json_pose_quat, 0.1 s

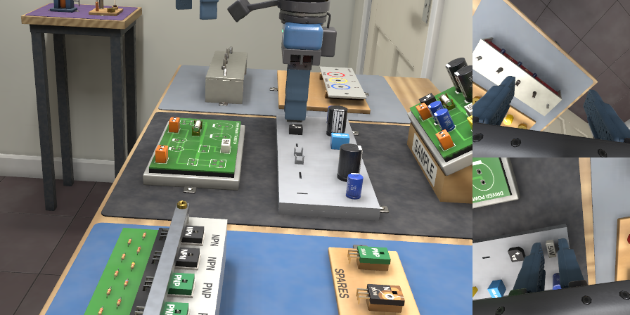R 588 -175 34, 0 0 -100, 50 87 0, 22. L 562 119 129, 0 0 -100, 0 100 0, 94. Base. Camera 120 -878 298, 44 82 -38, 89 -46 4
{"right": {"position": [0.588, -0.175, 0.034], "rotation": [0.001, -0.259, -0.966, 0.002], "gripper": 0.022}, "left": {"position": [0.562, 0.119, 0.129], "rotation": [0.000, 0.000, -1.000, 0.000], "gripper": 0.094}, "base": [0.000, 0.000, 0.000]}

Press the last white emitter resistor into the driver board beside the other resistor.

{"right": {"position": [0.588, -0.175, 0.028], "rotation": [0.000, -0.259, -0.966, 0.001]}}
